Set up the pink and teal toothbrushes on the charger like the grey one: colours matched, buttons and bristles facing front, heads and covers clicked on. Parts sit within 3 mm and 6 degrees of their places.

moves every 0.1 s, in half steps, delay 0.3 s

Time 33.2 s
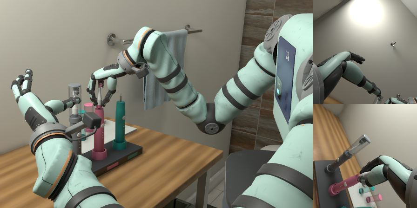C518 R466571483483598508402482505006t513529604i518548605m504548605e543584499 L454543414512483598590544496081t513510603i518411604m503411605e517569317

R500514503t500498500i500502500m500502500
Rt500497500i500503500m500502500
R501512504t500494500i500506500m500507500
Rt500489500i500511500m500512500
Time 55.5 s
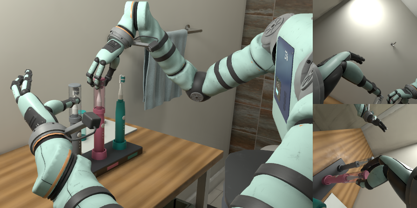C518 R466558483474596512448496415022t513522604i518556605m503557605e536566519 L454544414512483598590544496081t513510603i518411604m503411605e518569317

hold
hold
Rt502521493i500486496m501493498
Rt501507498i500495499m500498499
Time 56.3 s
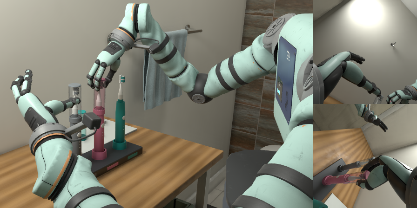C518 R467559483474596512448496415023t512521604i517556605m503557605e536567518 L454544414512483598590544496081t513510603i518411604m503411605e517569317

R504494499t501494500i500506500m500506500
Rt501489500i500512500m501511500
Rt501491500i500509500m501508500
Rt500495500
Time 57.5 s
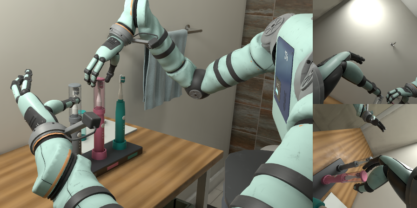C518 R465556484474596513446497416047t512509604i517569605m504569605e535564520 L454543414512483598590544496081t513510603i518411604m503411605e517569317

R469562573504516502500
R475566574504514502500
R476568573505514503500
R478566572505514503500e511522488
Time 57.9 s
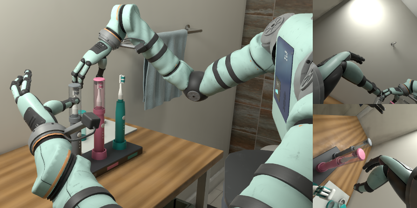C518 R456561495476596517438498422047t512509604i517569605m504569605e534565518 L454544414512483598590543496081t513510603i518411604m503411605e518569317

R480560562504512502500
R483554549503508500500
R486540537503506500500
R492524525
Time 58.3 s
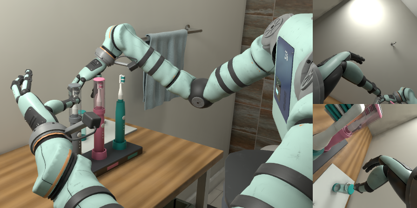C518 R450578513477595522429499429047t512509604i517569605m504569605e537570516 L454544414512483598590543496081t513510603i518411604m503411605e518569317

R499510511501502502500
R503502503
R502498499
hold
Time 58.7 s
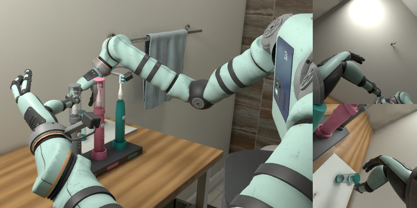C518 R447586520478595523427500432047t512509604i517569605m504569605e538571516 L454544414512483598590543496081t513510603i518411604m503411605e518569317

hold
hold
R501508502t500505500i500495500m500496500
R499520506
R500526503t500502500i500499500m500500501
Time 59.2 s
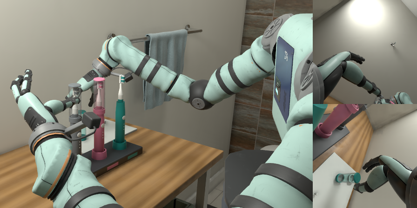C518 R447586520478595524427500432047t512509604i517569605m504569605e538571516 L454544414512483598590543496081t513510603i518411604m503411605e518569317

R500526500t500506500i500497500m500499500
R503522500t500501500m500498500
R503514500t500504500i500495500m500495500
R502506499t500504500i501495500m500495500
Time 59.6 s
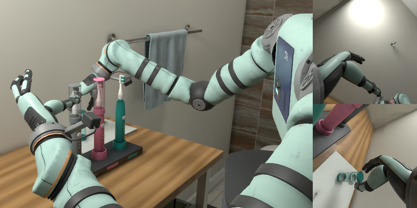C518 R446590520478595524427500432040t513513604i517565605m504566605e538572515 L454544414512483598590543496081t513510603i518411604m503411605e518569317

Ri501495500m500495500
Rt500504500i500495500m500495500
Rt500504500i500495500m500495500
Rt500499500i500501500m500495500
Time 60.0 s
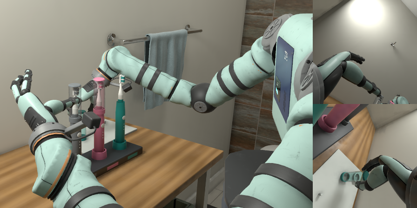C518 R446594521478595524427500432032t513517604i517561605m504562605e539573514 L454544414512483598590544496081t513510603i518411604m503411605e518569317

Ri500501500m500497500
R503490500t501507499i500495499m500499500
R503480500t501515497i499491498m500498499
R502472499t501511498i500493499m500499499
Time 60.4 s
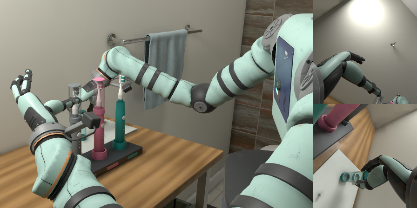C518 R446594521478595524427500432026t513518605i518558606m504557605e539573514 L454544414512483598590543496081t513510603i518411604m503411605e518569317

R502470499t500511497i500493498m500497498
R503478500t501511497i500492498
hold
hold
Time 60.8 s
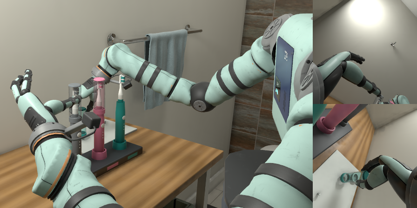C518 R446591521478595524427500432025t513520604i518557605m503557605e539572515 L454544414512483598590543496081t513510603i518411604m503411605e518569317

hold
R509476495
R517452489e497494503
R525430483500498500500e495490507
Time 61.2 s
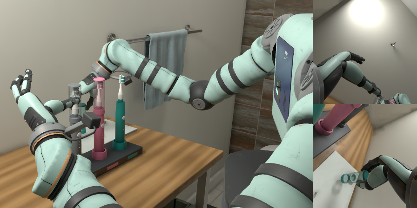C518 R446589521478595524427500432024t513520604i518557605m503557605e538572516 L454544414512483598590543496081t513510603i518411604m503411605e518569317

R532416479499496498500t501513497i499491498m500496499
R537408476499496498500t501514497
R538404474497496500500t502516496i499489497m500495499
R540404476496496498500
